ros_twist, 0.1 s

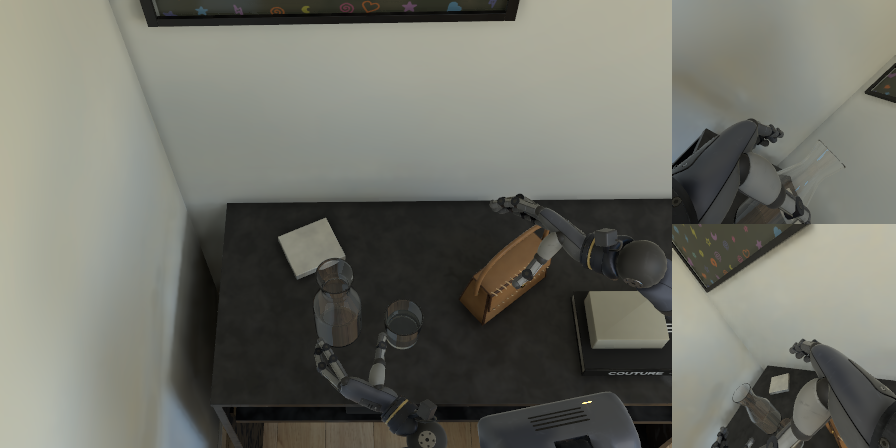R 482 3 408, -13 87 -47, 99 16 2, 96, tips 15 -26 114, 21 121 114, 4 121 116, -13 122 112, -28 118 91. L 395 258 188, 98 17 1, 17 -97 -18, 96, tips 15 12 123, 21 -106 124, 4 -106 125, -13 -107 122, -28 -104 102. Camera -163 239 1625, 49 3 -87, 1 -100 -3

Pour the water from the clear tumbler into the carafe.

right_twist: {linear: {x: 0.007, y: 0.017, z: -0.053}, angular: {x: 0.01, y: 0.04, z: 0.00}}
right_gripper: {position: 0.096}
right_thumb: {thumb_x: 0.000, thumb_y: 0.000, thumb_z: 0.000}
right_index: {index_x: 0.000, index_y: 0.000, index_z: 0.000}
right_middle: {middle_x: 0.000, middle_y: 0.000, middle_z: 0.000}
right_ring: {ring_x: 0.000, ring_y: 0.000, ring_z: 0.000}
right_little: {little_x: 0.000, little_y: 0.000, little_z: 0.000}
left_twist: {linear: {x: -0.005, y: -0.166, z: -0.176}, angular: {x: -0.29, y: 0.51, z: -0.46}}
left_gripper: {position: 0.096}
left_thumb: {thumb_x: 0.000, thumb_y: 0.000, thumb_z: 0.000}
left_index: {index_x: 0.000, index_y: 0.000, index_z: 0.000}
left_middle: {middle_x: 0.000, middle_y: 0.000, middle_z: 0.000}
left_ring: {ring_x: 0.000, ring_y: 0.000, ring_z: 0.000}
left_little: {little_x: 0.000, little_y: 0.000, little_z: 0.000}
